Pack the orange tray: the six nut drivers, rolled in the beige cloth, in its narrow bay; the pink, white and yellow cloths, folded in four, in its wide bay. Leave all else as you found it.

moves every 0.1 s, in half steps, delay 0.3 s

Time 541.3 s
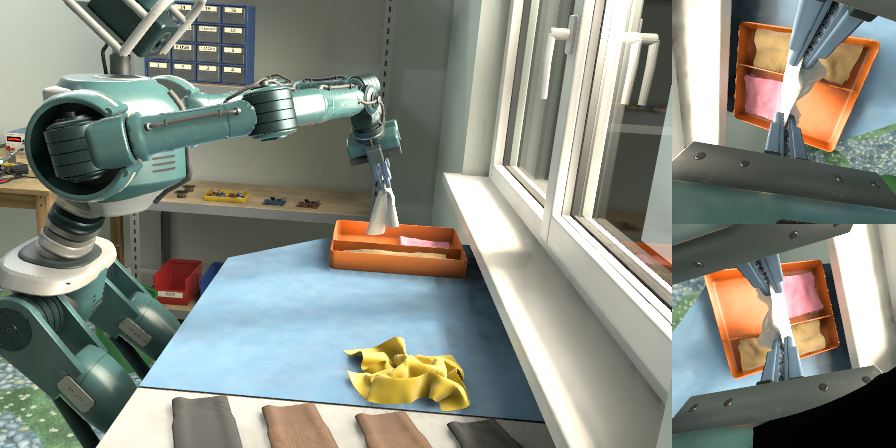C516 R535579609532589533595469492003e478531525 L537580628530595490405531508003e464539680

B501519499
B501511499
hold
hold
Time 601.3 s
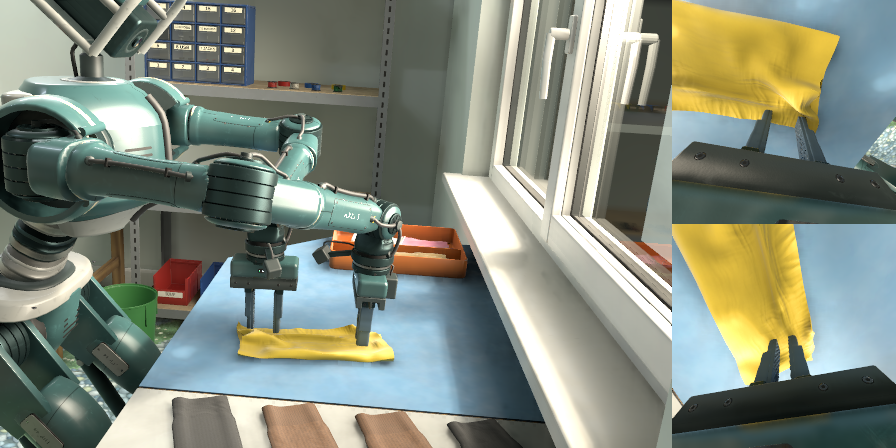C516 R521624502495600501497499600014e477548447 L479624509500600500400500500033e488550581

R506456488 L503470500
R509450476500502500516 L510458500500500500508
R507452460500516500500e489472473 L524450502
R505460451498526501500e484468469 L532450506
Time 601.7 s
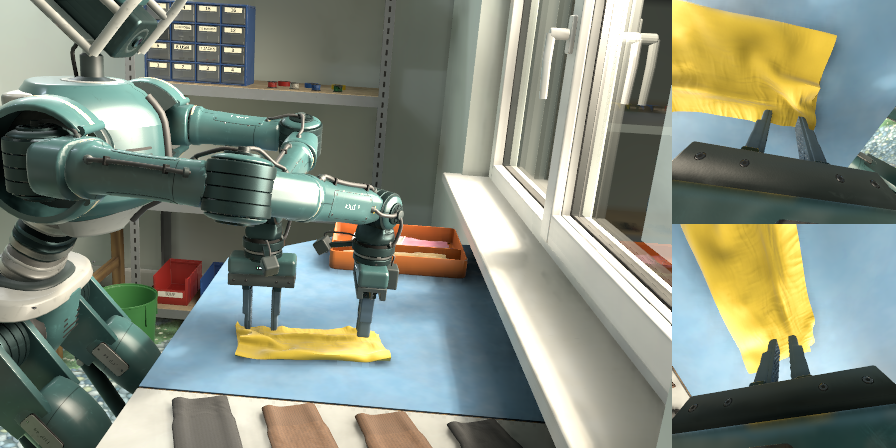C516 R521620502495600501497499600014e476546446 L478622509500600500400500500034e488549581

R503478468498520501500e491486482 L522468503
R502494489e498500494
hold
hold
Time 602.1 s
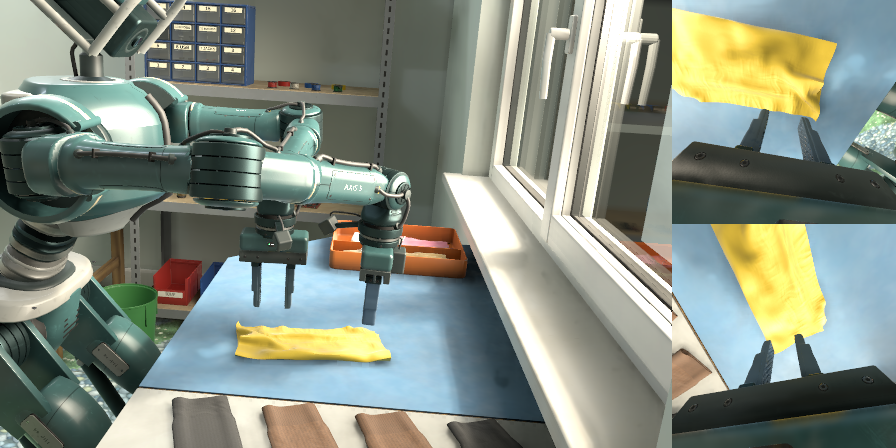C516 R523609493495600501510500600030e474539441 L483611510500600500400500500042e488544583

hold
hold
R497496482503512498500 L502500503499500498500
R493494465506524498503 L505500506497498500503
R490494457507528500500 L506500505497496500500
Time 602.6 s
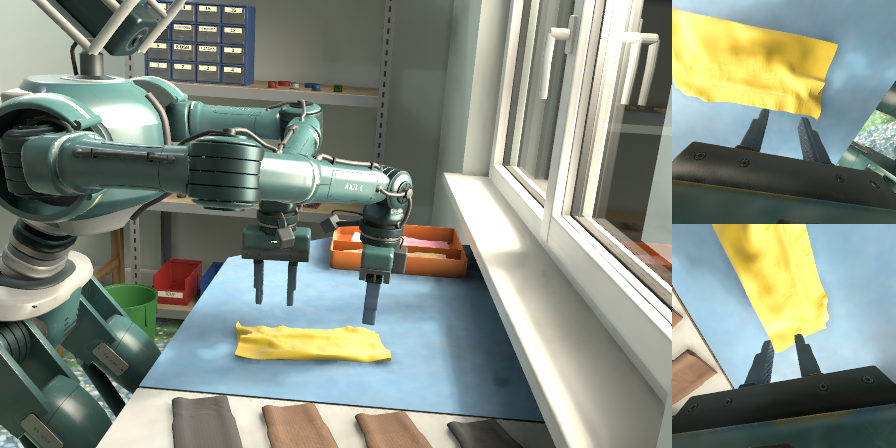C516 R523609493494600501511500599030e473539440 L484611509500600500400500500042e488543583

R490494460507528500500 L506500505497496500500
R489494463507528500500 L506500505497498500500
R487496467507528502504 L506500505496498501500
R488496471507528502500 L506500505496498501500
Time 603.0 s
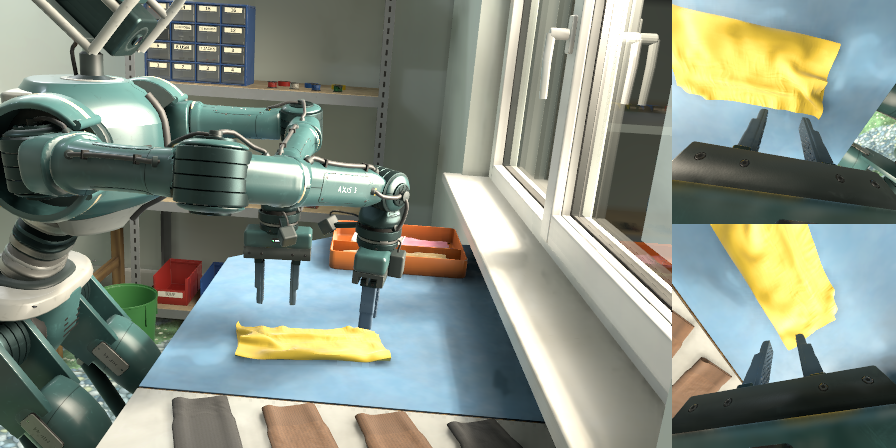C516 R521608486496600505525497597033e470539433 L484611510500600498400500499045e488543585

R488498474507528502503e474494469 L508500504497498500503
R487498480507528502500 L508500501497498500500
R488498484508528504500 L508500501497498500500
R487500492508528504500 L508500501497498500500
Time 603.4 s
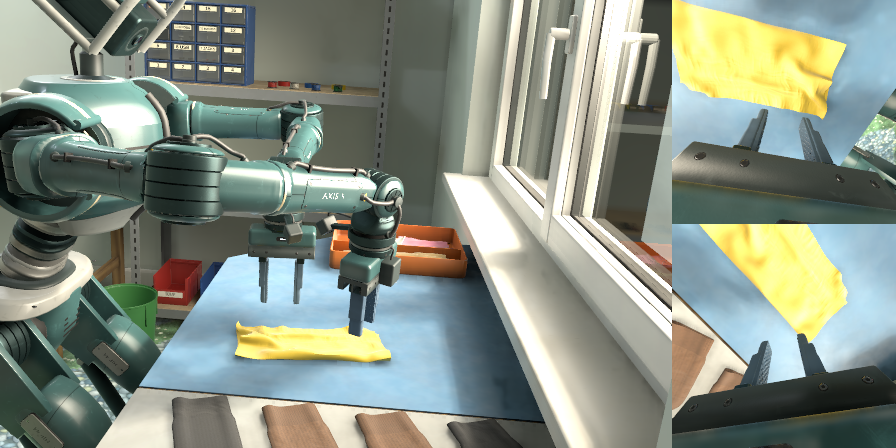C516 R519607479497599511545492589037e464540425 L486611511500600496400500497045e488544587

R482504499506530505505 L508500501497498500503
R478504504508530507500 L510500503
R477504503509530508504 L508500501
R475506504509530508500 L510500500500498500500
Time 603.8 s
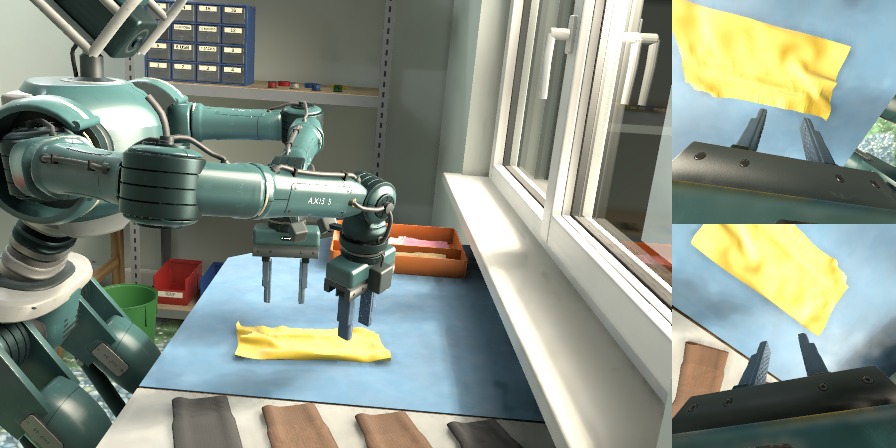C516 R516606476498599517564488576040e459540419 L488611512500600494400500496048e488544589

R475506504508530507503 L510500500498498501503
R474506505508530507500e483500485 L512502499
R474508505507528510503e485500487 L512504496500500500503
R475510504507528510500e486504488 L514506495
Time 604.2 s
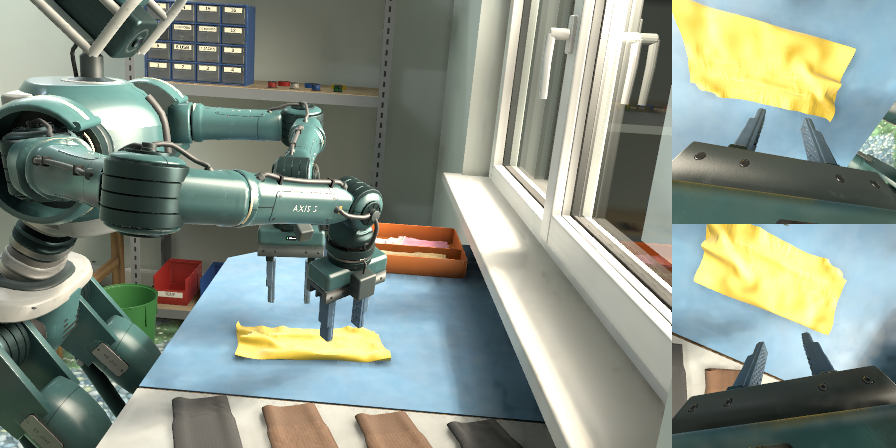C516 R511607476497597523580488558049e455541415 L490611512500600493400500495051e488545590

R476510505507528510503e486506488 L515508493
R478512514507528510500e487504490 L515508493
R480518523507528510500 L514510492499500498503e501504492
R483522528507526510500 L514510492e501502492
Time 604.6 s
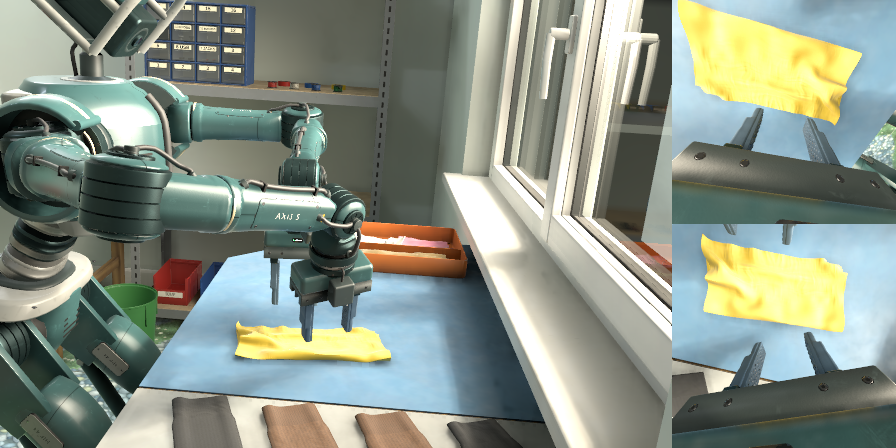C516 R505609478498596529592491538055e452541412 L493612511500600492400500494057e488545589

R485522529506522508500 L514510492500500500500e502502489
R490522523502518506500 L510516493
R495518516499512506500 L508518494
R497518512500506503500 L505522494
